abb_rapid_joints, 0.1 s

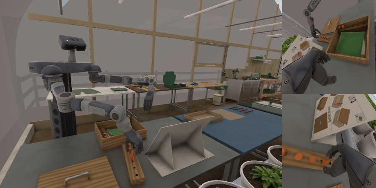R joints 21 78 -82 27 85 -57 -17, 710 -238 105, -17 -6 -98, 92 35 -18, 35, tips 15 21 125, 24 71 125, 7 71 126, -10 40 66, -21 39 60. L joints 33 85 -81 39 117 -85 -80, 614 230 199, -1 0 -100, -9 100 0, 58, tips 15 -10 124, 21 -83 125, 4 -84 125, -13 -84 122, -28 -85 109. Torso joints 625. Base. Camera 1006 -855 589, -37 90 -23, 92 39 3
T_ROB_R: MoveAbsJ [20.8,78.3,-81.7,27.4,85.0,-57.4,-16.9], vmax, fine, tool0;
T_ROB_R: g_MoveTo 34.9;
T_ROB_R: Set_thumb [14.6,21.5,124.5];
T_ROB_R: Set_index [23.9,71.3,125.4];
T_ROB_R: Set_middle [6.5,71.3,125.8];
T_ROB_R: Set_ring [-9.6,40.2,66.0];
T_ROB_R: Set_little [-21.5,39.1,59.6];
T_ROB_L: MoveAbsJ [33.4,85.2,-81.4,39.0,116.7,-85.2,-80.5], vmax, fine, tool0;
T_ROB_L: g_MoveTo 58.2;
T_ROB_L: Set_thumb [15.4,-10.0,123.9];
T_ROB_L: Set_index [20.9,-82.8,125.1];
T_ROB_L: Set_middle [4.1,-83.6,125.0];
T_ROB_L: Set_ring [-12.7,-83.6,121.7];
T_ROB_L: Set_little [-27.7,-85.4,109.2];
Set_torso [624.5];
Set_base [0.0,0.0,0.0];

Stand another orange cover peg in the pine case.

T_ROB_R: MoveAbsJ [20.7,77.7,-81.5,26.8,84.9,-56.7,-17.5], vmax, fine, tool0;
T_ROB_R: g_MoveTo 30.6;
T_ROB_R: Set_thumb [14.6,24.5,124.5];
T_ROB_R: Set_index [23.9,68.3,125.4];
T_ROB_R: Set_middle [6.5,67.4,125.8];
T_ROB_R: Set_ring [-9.7,40.1,66.0];
T_ROB_R: Set_little [-21.3,39.1,60.0];
T_ROB_L: MoveAbsJ [33.2,85.2,-81.4,38.8,116.7,-85.2,-80.6], vmax, fine, tool0;
T_ROB_L: g_MoveTo 58.9;
T_ROB_L: Set_thumb [15.4,-9.8,123.9];
T_ROB_L: Set_index [20.9,-82.9,125.1];
T_ROB_L: Set_middle [4.2,-83.7,125.0];
T_ROB_L: Set_ring [-12.9,-83.1,122.2];
T_ROB_L: Set_little [-28.1,-85.1,109.1];
